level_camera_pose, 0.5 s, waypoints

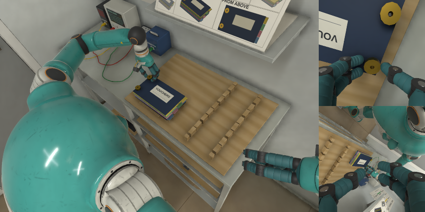R 128 423 147, -64 60 48, -74 -66 -16, 19, tips 0 -19 145, 12 18 146, -12 18 147. L -163 710 689, 1 100 1, -86 1 50, 27, tips 0 23 145, 12 -21 146, -12 -22 146. Base. Camera 786, -13 81 58, 99 16 0
R532606287436560548426434484019t500500500i500500500m500500500 L459678422501600501414501550027t500500500i500500500m500500500 B500500500

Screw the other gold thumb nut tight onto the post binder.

R532606287436560548426434484020t500499500 L459678422501600500415501553019t500496500i500504500m500504500
